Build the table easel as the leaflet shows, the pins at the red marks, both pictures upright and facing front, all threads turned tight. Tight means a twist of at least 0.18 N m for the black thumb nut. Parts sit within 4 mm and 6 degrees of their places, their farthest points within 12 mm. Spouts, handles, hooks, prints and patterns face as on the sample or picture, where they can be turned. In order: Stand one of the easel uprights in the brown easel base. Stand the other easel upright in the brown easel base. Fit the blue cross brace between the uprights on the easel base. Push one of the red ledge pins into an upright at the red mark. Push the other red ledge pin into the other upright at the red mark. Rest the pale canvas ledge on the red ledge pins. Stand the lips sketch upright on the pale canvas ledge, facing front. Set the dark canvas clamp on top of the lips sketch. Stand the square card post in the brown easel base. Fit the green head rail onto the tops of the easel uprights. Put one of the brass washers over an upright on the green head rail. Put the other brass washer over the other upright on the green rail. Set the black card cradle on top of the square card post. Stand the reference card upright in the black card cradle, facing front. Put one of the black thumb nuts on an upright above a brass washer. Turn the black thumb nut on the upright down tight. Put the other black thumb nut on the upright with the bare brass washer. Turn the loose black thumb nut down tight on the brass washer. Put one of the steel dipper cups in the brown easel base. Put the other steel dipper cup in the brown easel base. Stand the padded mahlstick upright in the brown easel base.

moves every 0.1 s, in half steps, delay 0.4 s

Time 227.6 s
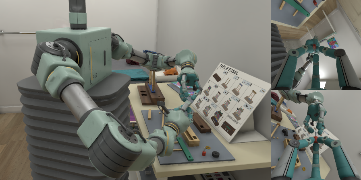C520 R553594459550484585583480448008t500487646i510506646m490505646e490573354 L558586474489552415599500487020t500518646i516491647m484491647e530574582

R479498485 L444468632570562453500
L443482638570564458500
L444492642570562465500
L449500644568560469500
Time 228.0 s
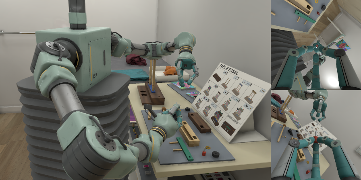C520 R541593450550484585583479448008t500487646i511506646m490505646e479572346 L556575492488570430594486470020t500518646i516491647m484491647e529558589

L458508631559550477500
L468512613548540482500
L479512582533528489500
L486508556522518493500
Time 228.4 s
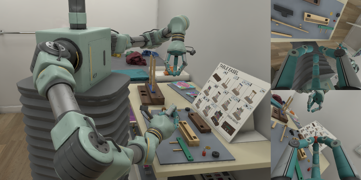C520 R539593449550484585583480448008t500487646i511506646m491505646e477571345 L548572515491594466573483434020t500518646i516491647m484491647e526543594

L493504530512510497500
hold
hold
hold
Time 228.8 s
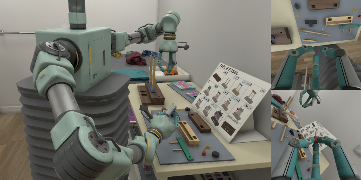C520 R539593449550484585583480448008t500487646i511506646m491505646e477571345 L543574535498600495553496415020t500518646i516491647m484491647e519537600

hold
B499503502
B494512508
B488525516
